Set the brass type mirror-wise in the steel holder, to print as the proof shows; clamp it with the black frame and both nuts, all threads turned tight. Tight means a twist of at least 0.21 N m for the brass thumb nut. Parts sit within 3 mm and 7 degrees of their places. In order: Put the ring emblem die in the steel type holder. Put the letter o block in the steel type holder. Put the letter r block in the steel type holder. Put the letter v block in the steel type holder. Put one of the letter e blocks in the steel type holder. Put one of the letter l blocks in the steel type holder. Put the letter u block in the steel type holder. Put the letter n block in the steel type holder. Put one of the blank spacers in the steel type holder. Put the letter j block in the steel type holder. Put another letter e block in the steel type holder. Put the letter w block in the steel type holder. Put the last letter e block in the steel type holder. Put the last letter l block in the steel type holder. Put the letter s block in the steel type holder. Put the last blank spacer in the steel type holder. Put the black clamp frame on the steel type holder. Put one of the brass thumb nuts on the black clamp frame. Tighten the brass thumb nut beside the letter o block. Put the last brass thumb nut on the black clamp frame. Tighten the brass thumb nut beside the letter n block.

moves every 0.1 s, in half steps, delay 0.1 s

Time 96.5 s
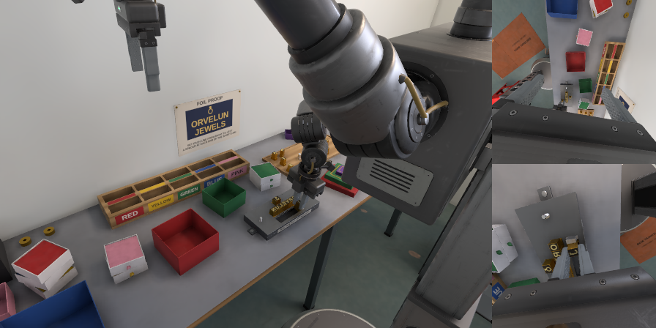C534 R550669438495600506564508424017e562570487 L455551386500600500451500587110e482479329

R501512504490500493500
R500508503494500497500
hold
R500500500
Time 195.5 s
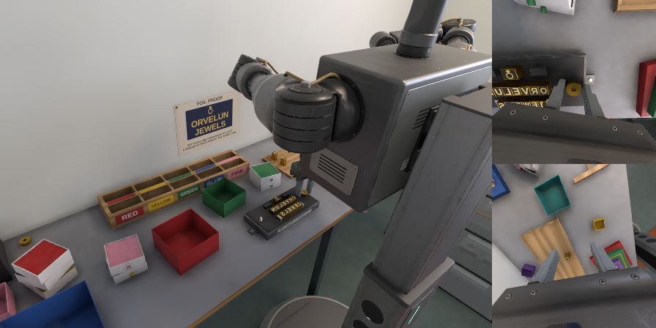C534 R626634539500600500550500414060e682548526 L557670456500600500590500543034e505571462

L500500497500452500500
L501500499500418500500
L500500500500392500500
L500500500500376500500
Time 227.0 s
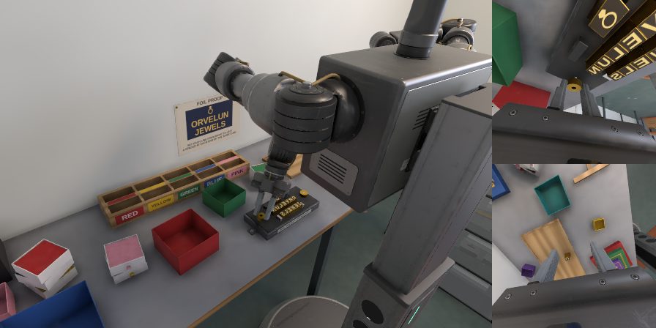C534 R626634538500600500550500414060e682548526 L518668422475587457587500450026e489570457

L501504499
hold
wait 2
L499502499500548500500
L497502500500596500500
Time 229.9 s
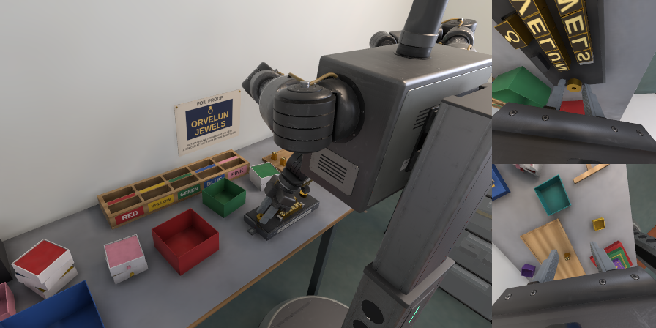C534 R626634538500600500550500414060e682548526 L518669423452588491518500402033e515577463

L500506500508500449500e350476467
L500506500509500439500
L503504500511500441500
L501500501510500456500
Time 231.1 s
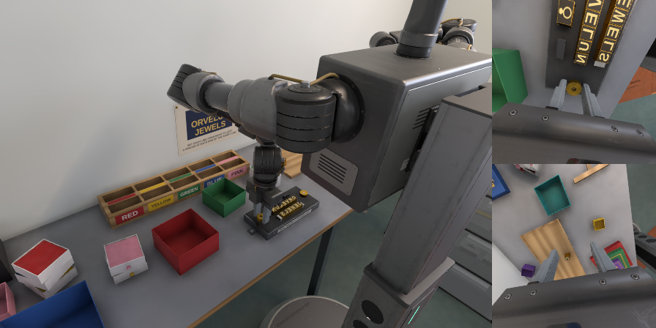C534 R625634538500600500550500414060e682548526 L518670423500600500565500424027e466574442

L500500500500504500500
L500500500500526500500
L500500500500552500493
L500500500500584500504
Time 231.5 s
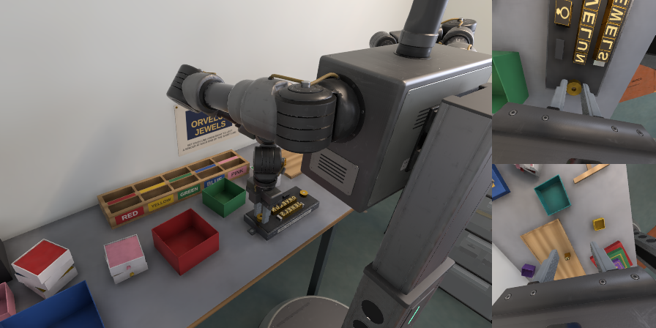C534 R626634538500600500550500414060e682548526 L518670423500600500557500418026e466574442

L500500500500606500500
L500500500500620500500
L500500500500624500500
L500500500500622500500e496508496
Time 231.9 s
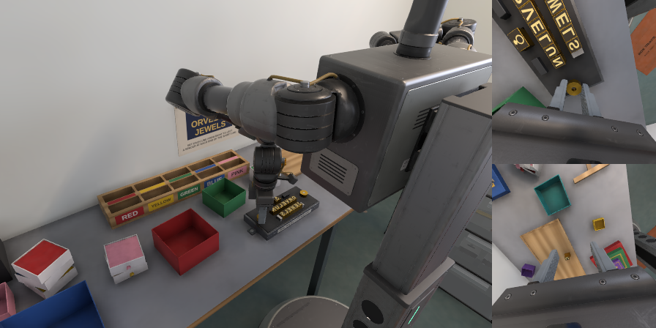C534 R626634538500600500550500414060e682548526 L519670422500600500490500400026e465577441

L500500500500622500500
L499500501500622500500
L500500503500624500500e497508494
L500500503500624500500
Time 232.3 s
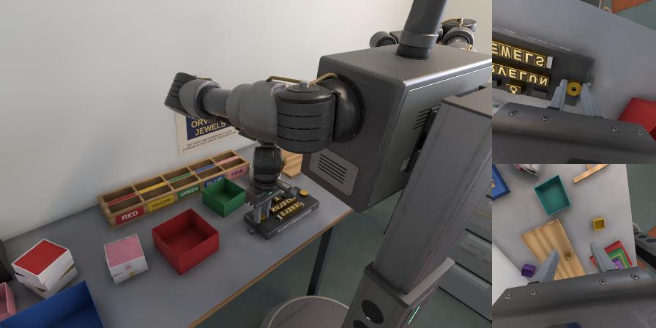C534 R626634538500600500550500414060e682548526 L518670422500600500421500438026e464579439

L500500503500624500500
L500500503500622500500
L501500501500624500500e500492506
L501500501500624500500e507482513
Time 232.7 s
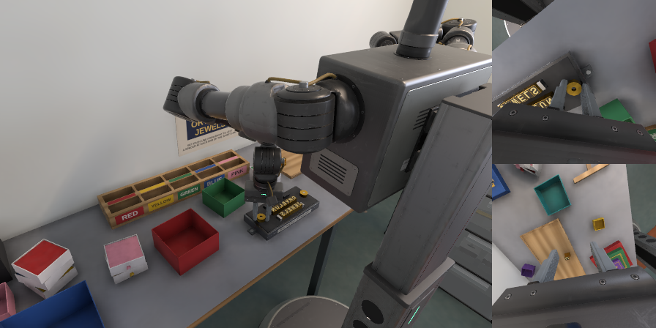C534 R626634538500600500550500414060e682548526 L518670422500600500401500516026e463581438

L501500501500622500500
L501500501500624500500
L501500501500624500500e494508494
L501500501500624500500
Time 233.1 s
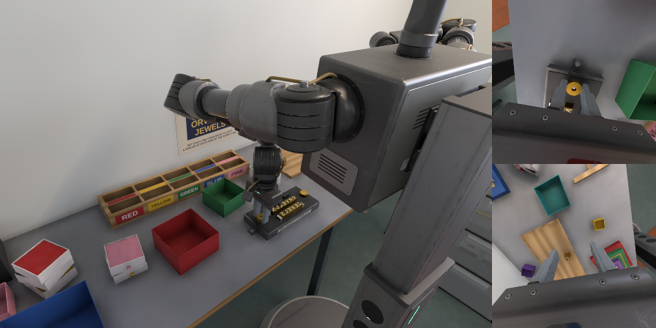C534 R625634538500600500550500414060e682548526 L518670422500600500453500588026e464580439

L501500501500624500500
L501500501499622499500e501494501
L501500501499622499500e506484508
L501500501500624500500
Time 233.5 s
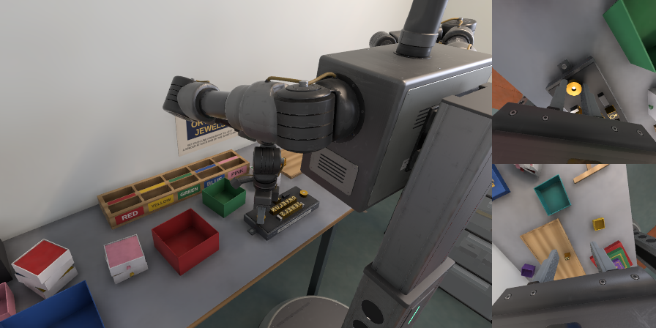C534 R625634538500600500550500414060e682548526 L518670423500600500522500598026e463580438

L501500501500622500500
L503500500500602500500e499506499
L503500500500580500500
L503500500500546500500
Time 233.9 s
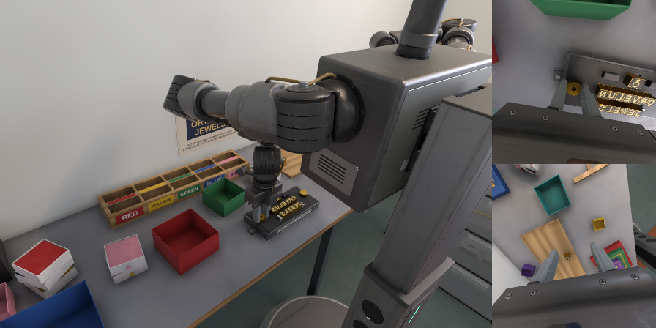C534 R625634538500600500550500414060e682548526 L518670423500600500585500553026e464580438

L503500500500520500500
hold
hold
L501500499500500500510
L501500499500500500507
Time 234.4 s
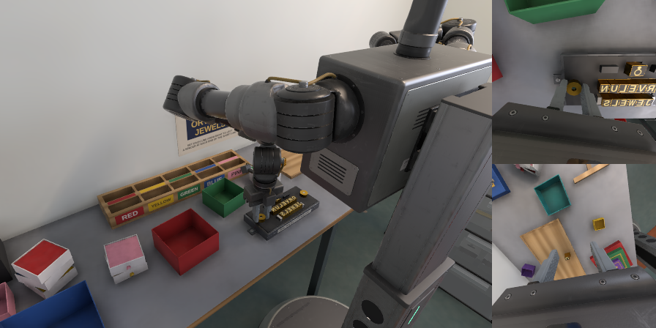C534 R625634538500600500550500414060e682548526 L518670423500600500590500545026e463580438

hold
L500500500
L500500500500494500500
L500500500500472500500
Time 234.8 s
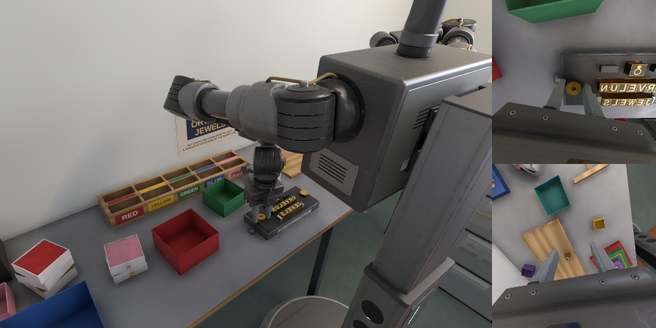C534 R626634538500600500550500414060e682548526 L519670423500600500590500545033e464580438

L500500500500444500500
L500500500500412500500e503492506
L500500500500386500500
L500500500500372500500
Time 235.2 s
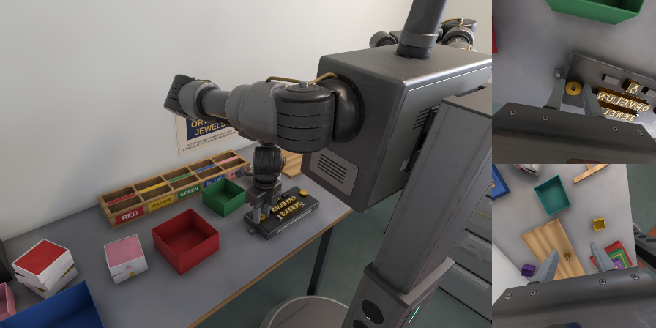C534 R626634538500600500550500414060e682548526 L519670423500600500555500583033e464579439

L500498500500370500500e503486508
L500500500500370500500
L500500500500370500500
L499500499500368500500e504488507
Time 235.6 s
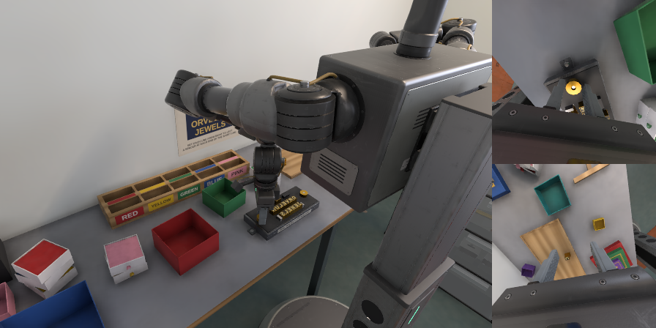C534 R626634538500600500550500414060e682548526 L519670423500600500483500599033e465577440

L500498500500370500500
L500500500500370500500
L500500500500370500500
L499500499500372500500e507488507
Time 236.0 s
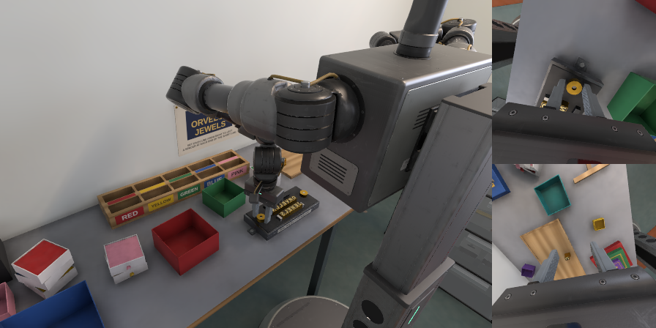C534 R626634538500600500550500414060e682548526 L519670423500600500409500541033e466575441

L500500500500370500500e501502499
L500500500500368500500
L500500500500370500500
L499500499500370500500
